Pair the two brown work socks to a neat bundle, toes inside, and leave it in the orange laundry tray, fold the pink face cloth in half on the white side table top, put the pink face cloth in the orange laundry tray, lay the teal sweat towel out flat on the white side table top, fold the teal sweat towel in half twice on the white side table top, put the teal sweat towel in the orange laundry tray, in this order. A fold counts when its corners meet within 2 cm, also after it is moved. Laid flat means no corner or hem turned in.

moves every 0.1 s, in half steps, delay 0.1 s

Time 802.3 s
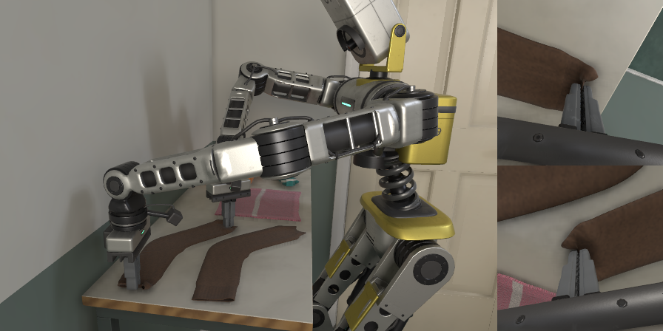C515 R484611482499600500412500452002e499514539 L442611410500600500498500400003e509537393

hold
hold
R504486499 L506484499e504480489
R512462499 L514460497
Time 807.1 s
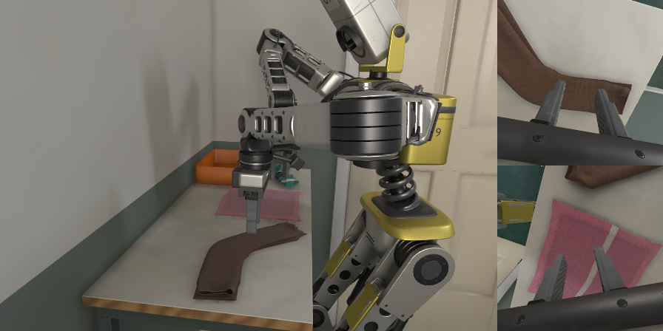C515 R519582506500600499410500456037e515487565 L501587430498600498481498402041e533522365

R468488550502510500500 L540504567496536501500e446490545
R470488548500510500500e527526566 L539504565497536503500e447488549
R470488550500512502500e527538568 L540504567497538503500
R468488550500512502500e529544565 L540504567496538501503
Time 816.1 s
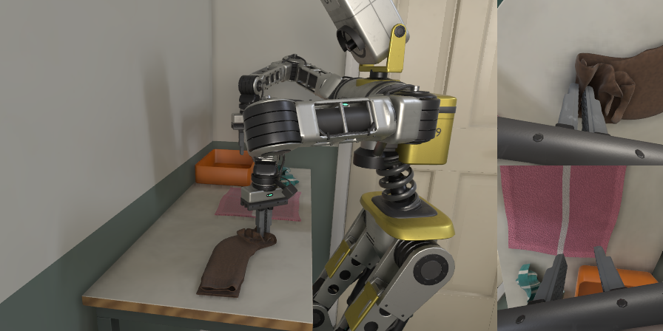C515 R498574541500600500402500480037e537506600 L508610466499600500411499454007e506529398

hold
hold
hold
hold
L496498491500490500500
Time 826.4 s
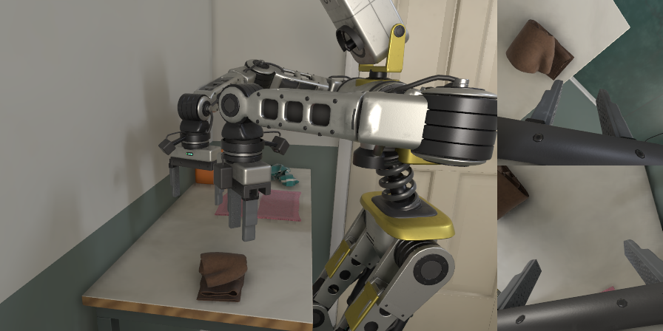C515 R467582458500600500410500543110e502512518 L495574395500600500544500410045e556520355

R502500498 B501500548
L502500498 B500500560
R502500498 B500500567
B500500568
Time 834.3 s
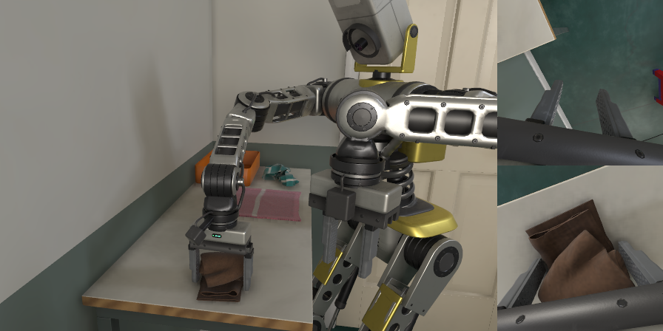C515 R484611414500600500403500524097e498532480 L533574368500600500574500432045e603520353

R500502500500502500490
R500502500500500500490
R500502500500500500496
hold
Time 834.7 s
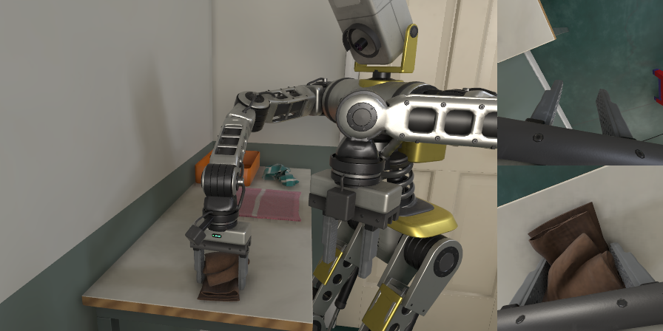C515 R484611414500600500403500525077e498532480 L533574368500600500574500432045e603520353

hold
R500502502500500500490
R500502502500500500490
R498502500500500500490
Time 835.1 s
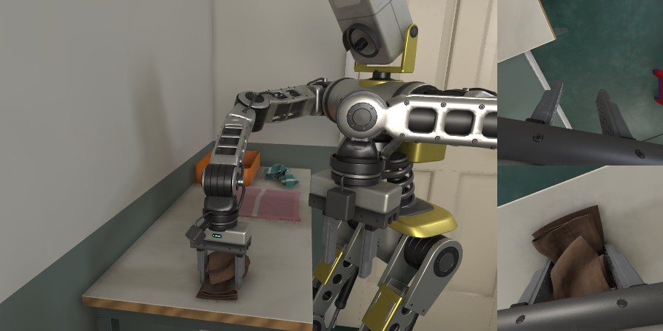C515 R484611414500600500403500525063e498532481 L533574368500600500574500432045e603520353

R498502500500500500490
R498502500500500500497
hold
hold
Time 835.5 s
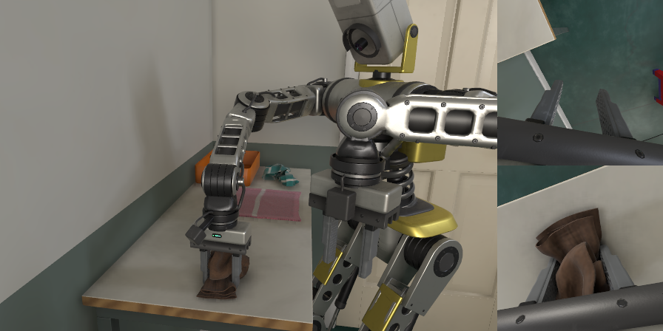C515 R484611414500600500403500525050e498532481 L533574368500600500574500432045e603520353

hold
R500502500500500500490
R500502500500500500490
R500502500500500500490
R500502500500500500490
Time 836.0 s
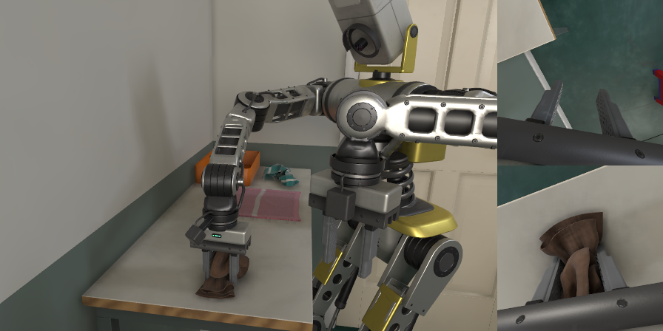C515 R484611414500600500403500525040e498532481 L533574368500600500574500432045e603520353

R500502500500500500496
hold
R500502500500500500490
R500502500500500500490
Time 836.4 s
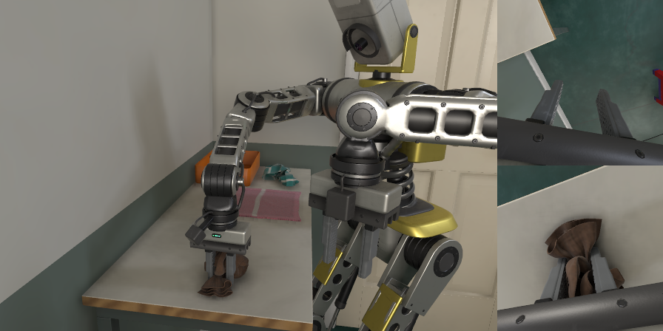C515 R484611414500600500403500525027e498532481 L533574368500600500574500432045e603520353

R500502500500500500495
hold
hold
hold
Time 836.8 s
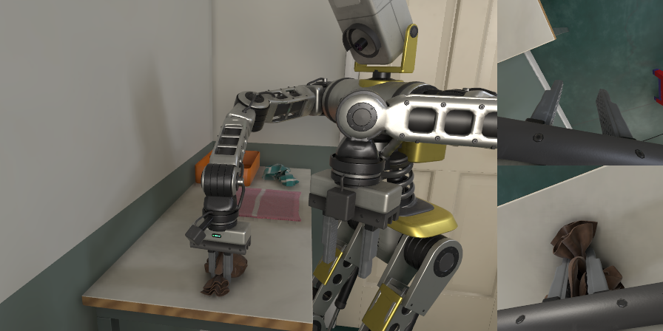C515 R484611414500600500403500525015e498532481 L533574368500600500574500432045e603520353

R500498500
R500484500
R500466500
R501448504500498500500
R503436512500494500500
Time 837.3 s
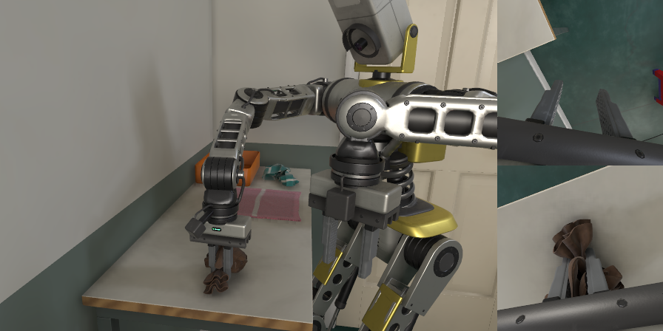C515 R484606414500600500403500524015e497530481 L532574368500600500574500432045e603520353

R508428525500488500500
R513428538500482500500
R515428548500478500500
R516432554502474500500
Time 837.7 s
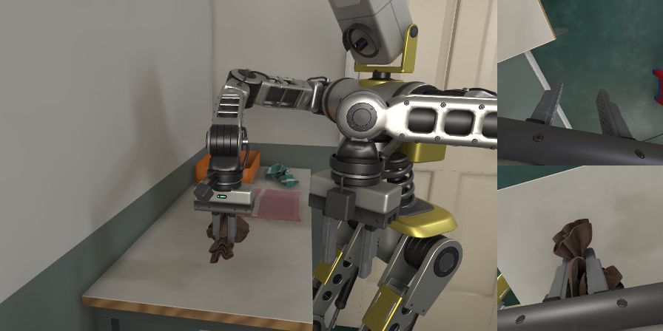C515 R486591420500600500401500514015e492518488 L532574368500600500573500432045e603520353

R515442548502476500500
R513456538502482498500
R507476521500490498500e496476519
Re499488506
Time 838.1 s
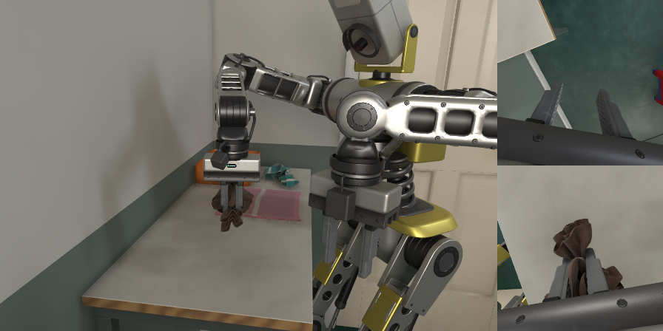C515 R489580429500600500400500499015e488509499 L532574368500600500574500432045e603520353

hold
hold
hold
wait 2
B500500498
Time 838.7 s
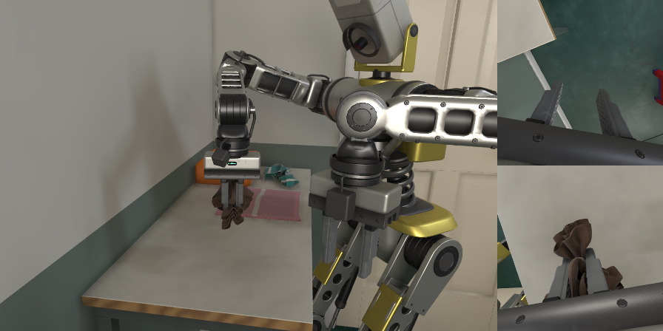C515 R489580430500600500400500499015e488507500 L532574368500600500574500432045e603520353

B500500495
B500500492
B500500490
B500500488
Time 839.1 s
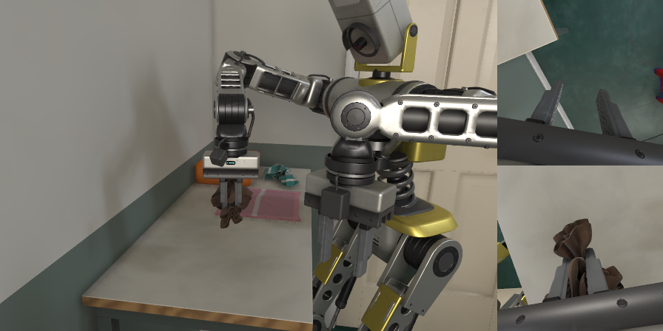C515 R488580431500600500400500501015e489507501 L531574369500600500572500431045e601520353

B501500487
B501500485
B500500484
B500500483
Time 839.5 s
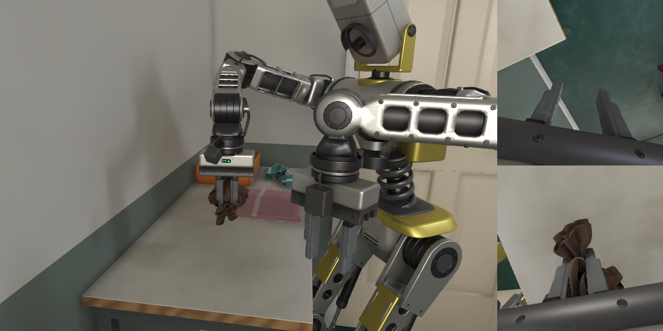C515 R486580435500600500400500504015e489507505 L526574371500600500570500429045e596520352

B500500483
B500500483
B500500483
B501500484
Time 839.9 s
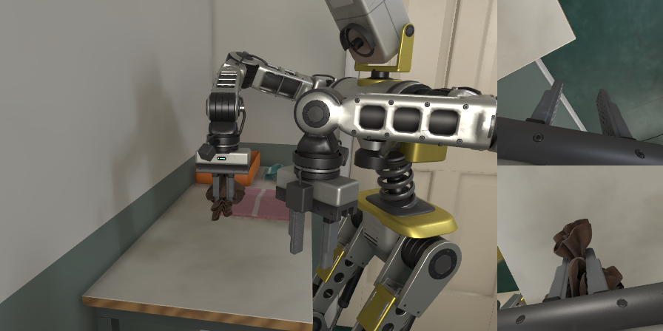C515 R484580440500600500400500510015e490507509 L520574374500600500566500425045e590520352

B501500485
B500500487
B500500489
B500500491
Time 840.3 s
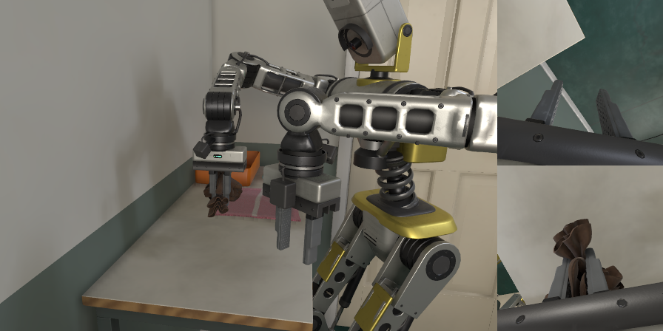C515 R482580445500600500401500514015e491507514 L515574377500600500562500422045e583520352

B500500493
B500500495
hold
B500500499
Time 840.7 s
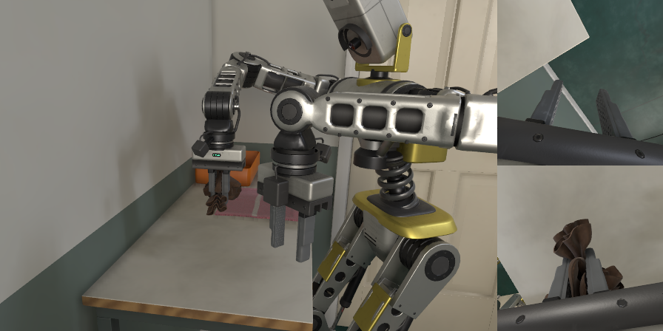C515 R481580447500600500401500516015e492507516 L513574378500600500561500421045e581520352

B500500497
B500500494
B500500491
B501500489
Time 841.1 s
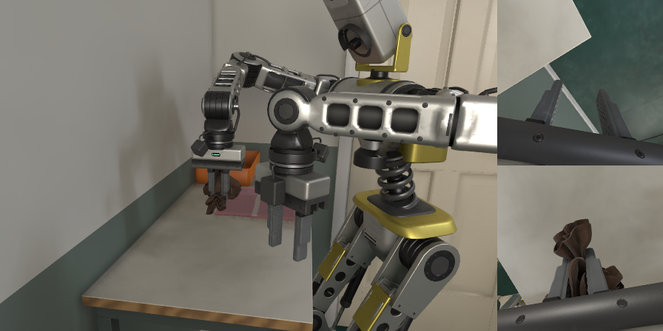C515 R481580448500600500401500517015e492507517 L512574379500600500560500420045e579520352

B501500487
B500500486
B500500484
B500500483
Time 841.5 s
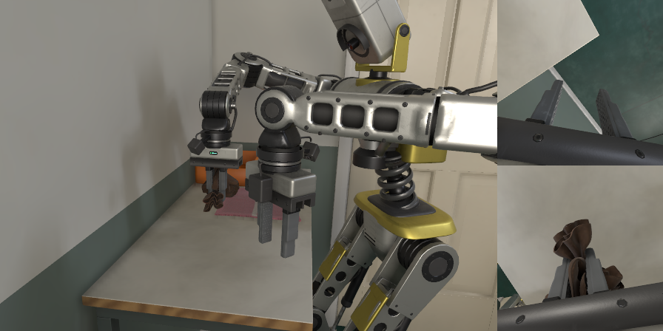C515 R479580452500600500402500521015e494507520 L508574382500600500557500418045e574520352

B500500483
B500500483
B501500483
B501500484
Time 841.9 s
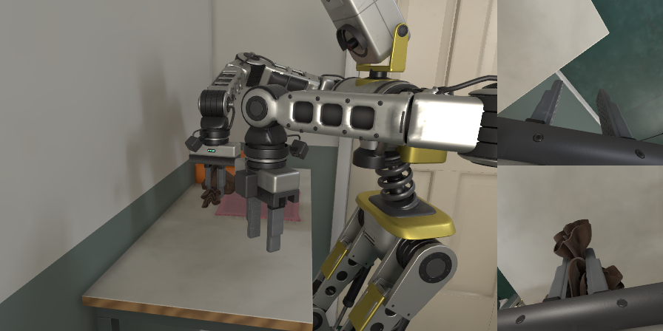C515 R478580457500600500403500526015e496507525 L503574386500600500553500415045e568520353

B500500486
B500500488
B500500489
B500500491
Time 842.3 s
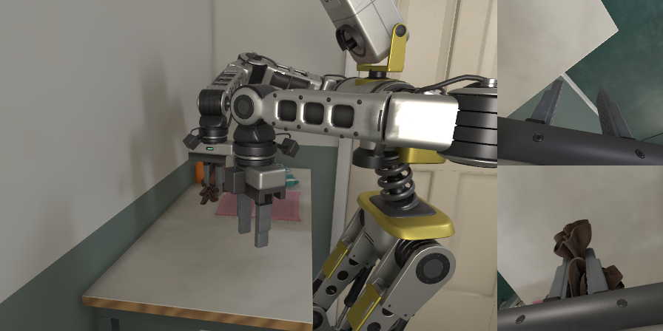C515 R477580461500600500404500529015e497507528 L499574389500600500549500413045e562520354

B500500494
B500500497
hold
B500500498
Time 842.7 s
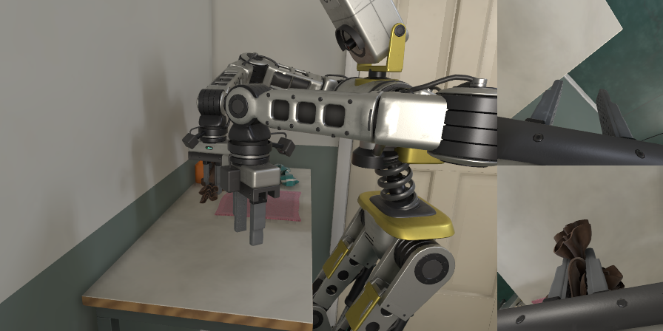C515 R476580464500600500405500531015e498507530 L497574391500600500548500412045e559520354

B501500495
B501500492
B500500490
B500500488
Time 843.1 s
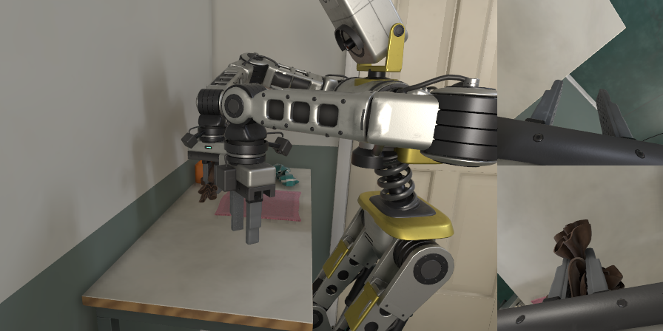C515 R476580465500600500405500533015e499507531 L496574393500600500546500411045e558520354

B500500486
B500500485
B500500484
B500500483
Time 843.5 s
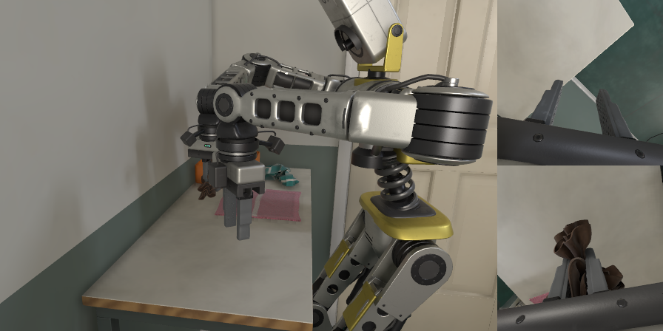C515 R475580470500600500407500536015e501507535 L492574396500600500543500409045e553520356

B501500483
B501500483
B500500484
B500500485
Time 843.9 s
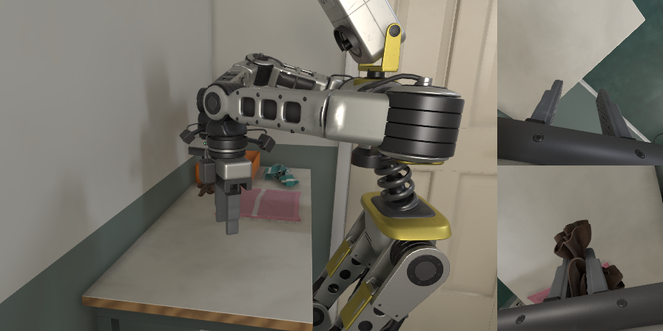C515 R474580476500600500409500541015e503507539 L487574401500600500538500407045e546520357

B500500487
B500500488
B500500490
B501500493
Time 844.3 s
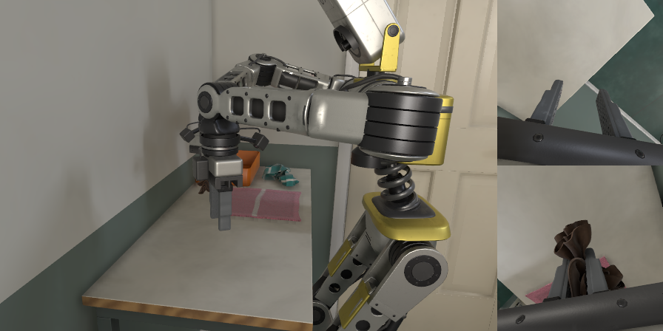C515 R474580480500600500411500545014e505507542 L484574405500600500534500406045e541520359

B501500495
hold
B499500498
B499500497
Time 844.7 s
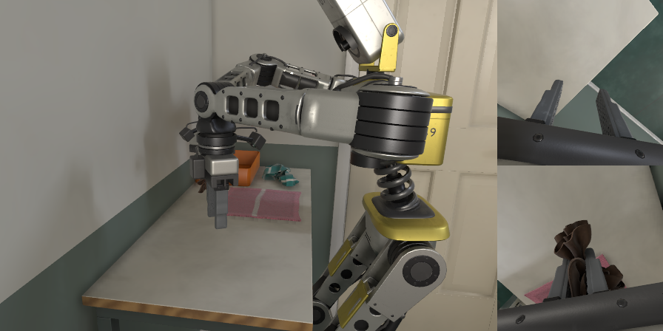C515 R474580481500600500411500546014e506507544 L483574406500600500533500406045e539520360

B500500494
B501500492
B501500489
B500500487
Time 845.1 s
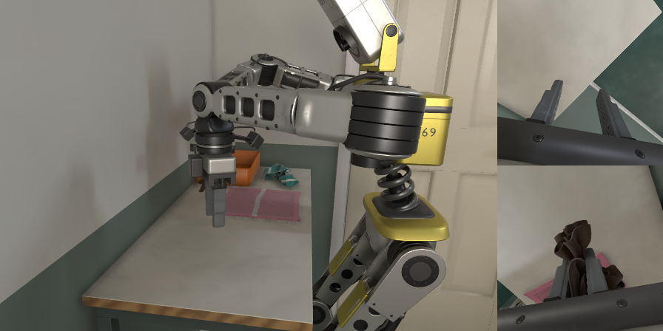C515 R474580483500600500412500547014e507507545 L482574408500600500531500405045e537520361

B500500485
B500500484
B500500483
B500500483
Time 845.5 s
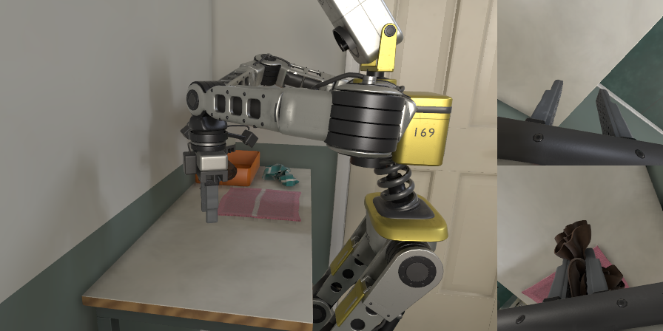C515 R474580488500600500414500551014e510507548 L479574413500600500527500404045e532520363

B501500483
B501500484
B500500485
B500500486
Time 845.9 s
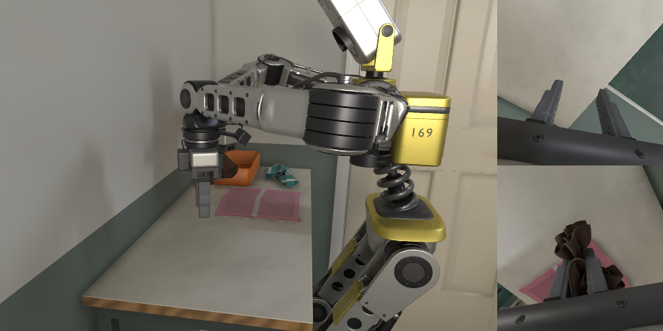C515 R474580494500600500417500556014e513507552 L475574418500600500522500402045e525520366

B500500487
B500500489
B500500492
B500500494
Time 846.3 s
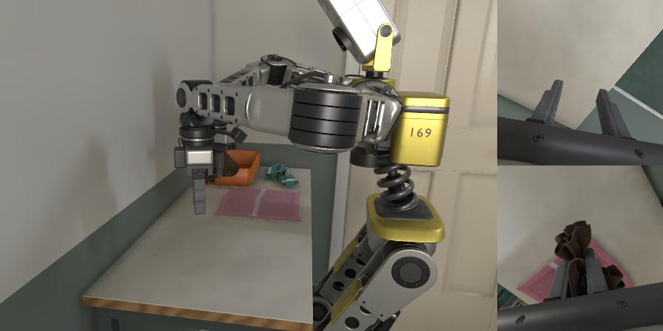C515 R475580498500600500419500559014e516507554 L473574422500600500519500402045e521520368

hold
B500500498
B501500498
B501500495
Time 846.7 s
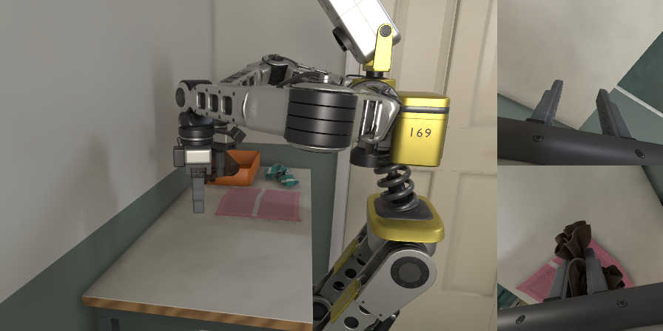C515 R475580499500600500419500559014e517507555 L472574423500600500518500402045e520520369

B500500493
B500500490
B500500488
B500500486
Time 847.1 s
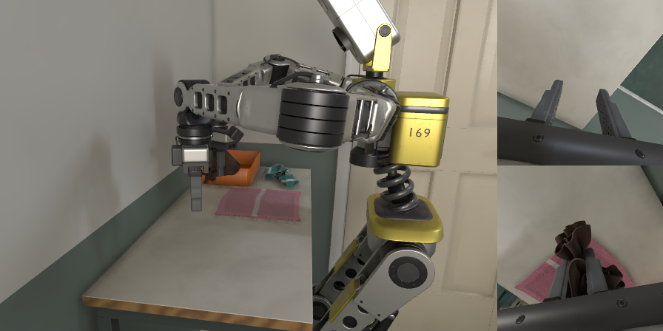C515 R475580501500600500421500561014e518507557 L471574426500600500516500401045e517520370

B500500484
B500500483
B501500483
B501500483
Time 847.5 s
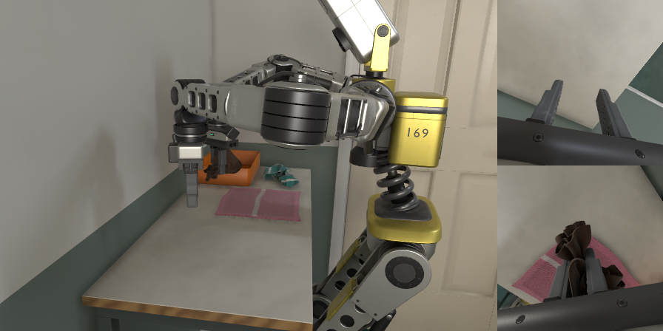C515 R476580507500600500424500565014e521507560 L468574432500600500511500401045e512520373

B500500484
B500500484
B500500485
B500500487
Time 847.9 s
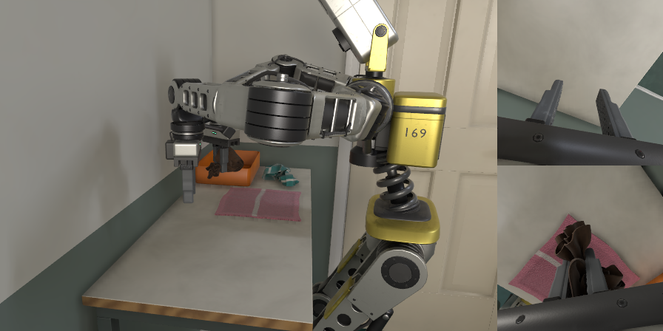C515 R477580512500600500427500568014e525507563 L466574437500600500506500400045e507520377

B500500489
B501500491
B501500493
hold
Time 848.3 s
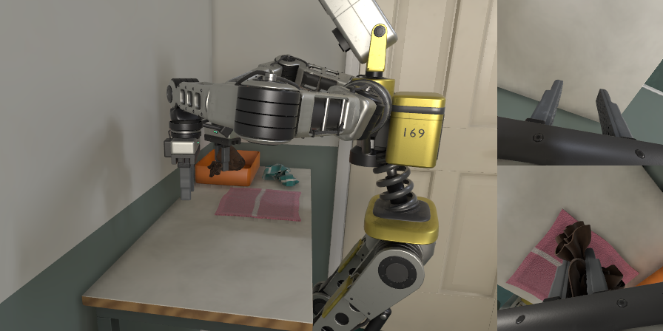C515 R478580515500600500429500571014e528507565 L464574441500600500503500400045e503520380

B500500498
B499500498
B500500496
B500500493
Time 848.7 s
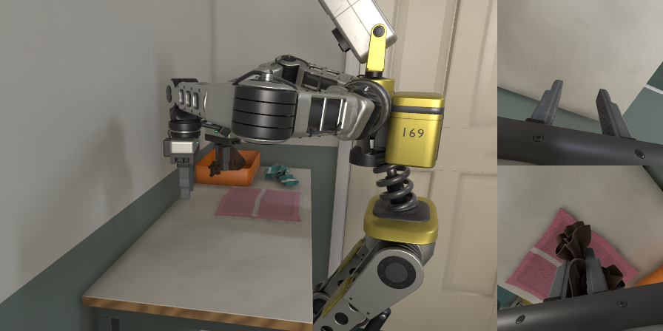C515 R478580516500600500430500571014e528507565 L464574442500600500502500400045e502520381

B500500490
B500500488
B501500486
B501500484
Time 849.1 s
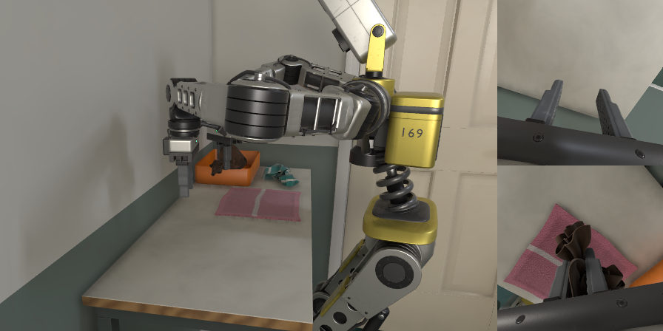C515 R479580519500600500432500573014e530507567 L463574446500600500499500400045e499520383

B500500483
B500500483
B500500483
B500500484
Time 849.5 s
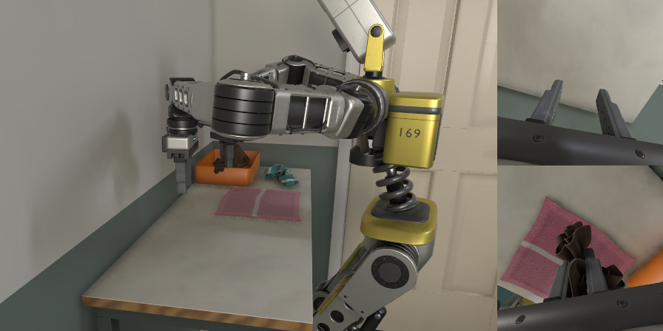C515 R481580525500600500436500577014e534507569 L461574452500600500494500400045e494520387

B500500485
B501500486
B501500487
B500500489
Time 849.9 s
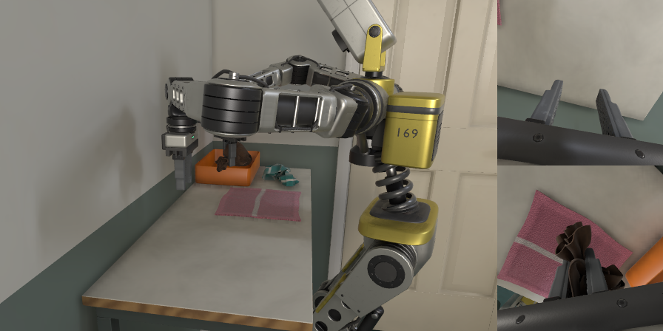C515 R483580529500600500439500579014e538507571 L459574458500600500490500401045e490520391

B500500492
B500500495
hold
hold
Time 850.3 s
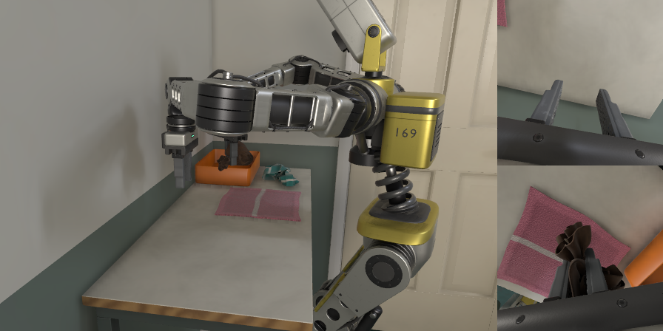C515 R484580531500600500441500581014e540507573 L459574460500600500487500401045e487520394

hold
hold
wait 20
R500500516500492500500
R499502533500482500500
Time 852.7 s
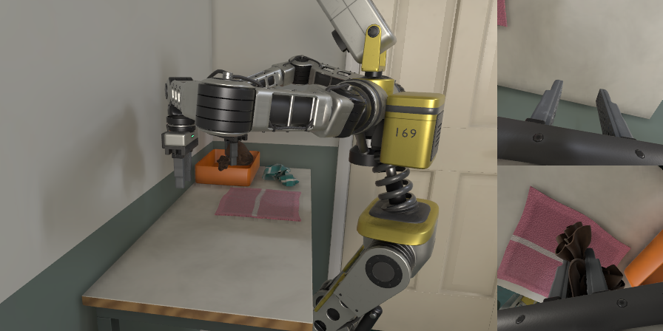C515 R484580532500600500440500580014e540507573 L459574460500600500487500401045e487520394

R501502549500474500500
R501502559500470500500
R500502566500466500500
R498504566500466500500
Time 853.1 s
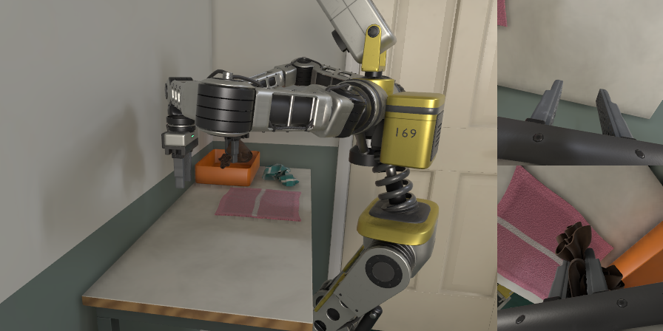C515 R484580542500600500426500567014e544509578 L459574460500600500487500401045e487520394

R498504566500466500500
R498502566502466500500
R499502568502464500500
R500502566500464500500
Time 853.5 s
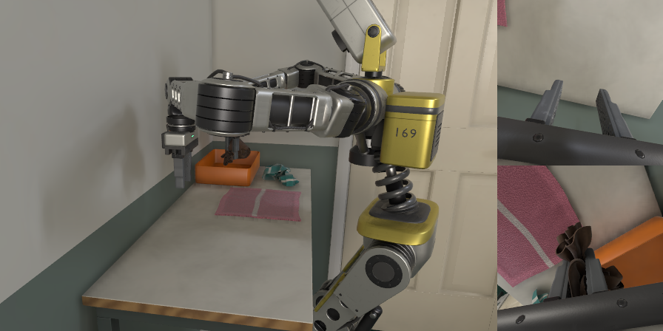C515 R484581557500600500411500546014e548511585 L459574460500600500487500401045e488520394

R500504566500466500500
R499502562500466500500
R500502553500472500500
R499502541502478500500
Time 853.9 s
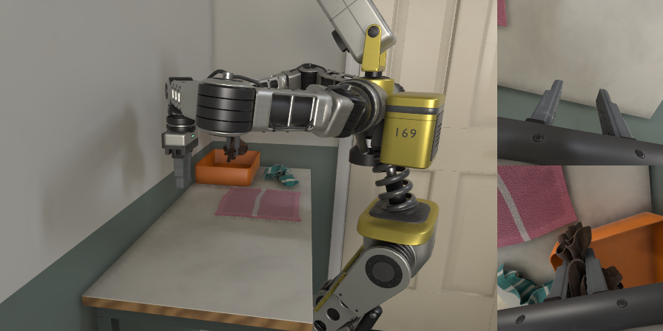C515 R484582569500600500403500525014e552514589 L459574460500600500487500401045e488520394

R499502523502488500500
R499500506
hold
hold
hold
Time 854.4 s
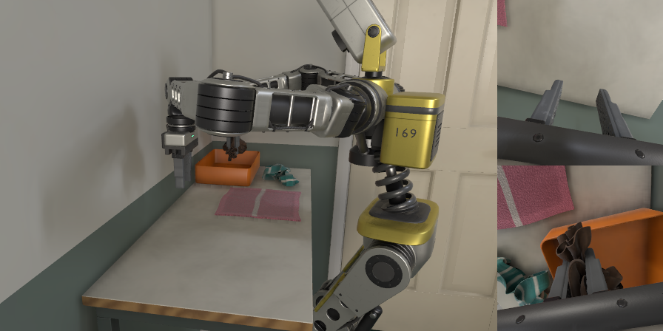C515 R484582574500600500401500516014e553515591 L459574460500600500487500401045e488520394

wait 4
R503508524
R507518550500498500500
R512532573
R512540581
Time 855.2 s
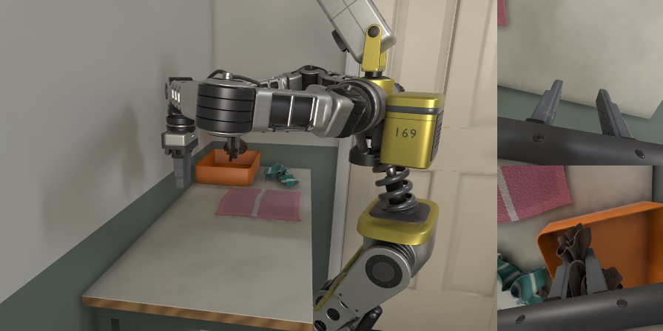C515 R484584579500600500401500515014e554516592 L459574460500600500487500401045e487520394

R511550577
R509558570
R510562563
R508562556 L502500502500498500500
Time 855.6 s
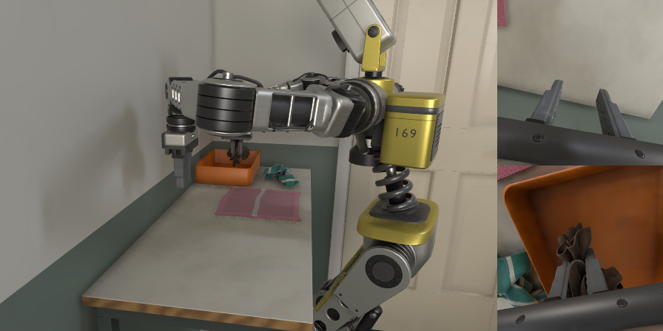C515 R487592593500600500401500515014e557523595 L459574460500600500487500401045e487520394

R506556546 L510502508500492500500
R506548536 L518502516500482500500
R504536526 L528504524500472500500
R502526516500500500513 L536504531500466500500
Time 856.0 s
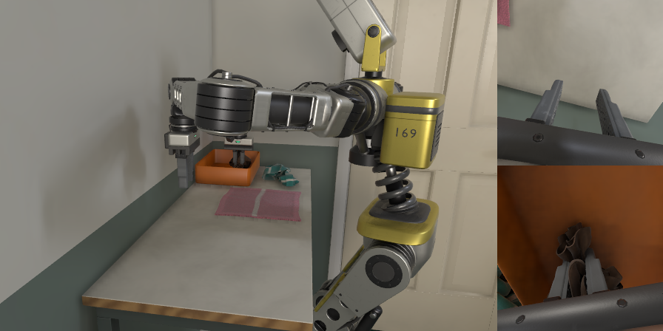C515 R489606605500600500401500515014e557530595 L461574462500600500494500400045e487520395

R500512508 L538506534500464500500
R498504502500500500534 L538506534500464500500
R496498501 L541506536500462500500
R496492501500500500511 L540504534502462500500
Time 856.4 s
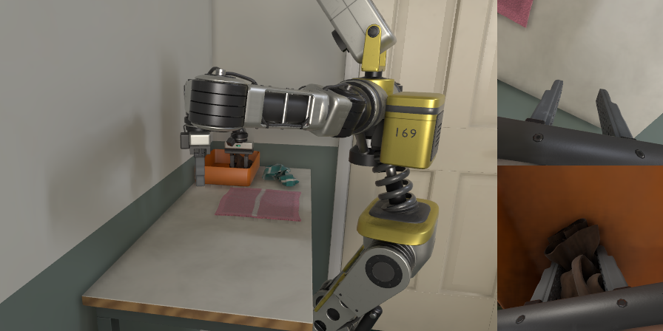C515 R489609608500600500401500515050e556533594 L469575469499600500519500402045e484519398

R498472500 L538504534502462498500
R500448500e508466508 L538506534500462498500
R502422500e513448511 L538506534500462500500e482484537
R505406497500500500497 L540506534500464500500
